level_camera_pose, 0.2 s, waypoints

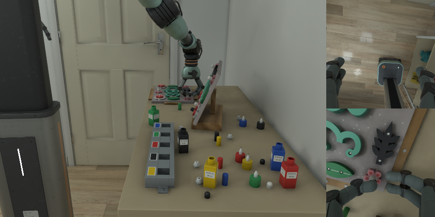R 128 393 1292, 0 100 0, 95 0 31, 13, tips 0 -14 123, 12 16 130, -12 16 130. L -652 133 1465, 0 100 0, 100 0 6, 126, tips 0 75 145, 12 -74 147, -12 -74 147. Base. Camera 420, 0 33 94, 100 0 0
R532598573500600500595500531013t500500500i500500500m500500500 L337533616500600500600500506126t500500500i500500500m500500500 B500500500

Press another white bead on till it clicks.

R532601573500600500595500531019t500493508 L337533617500600500600500506126
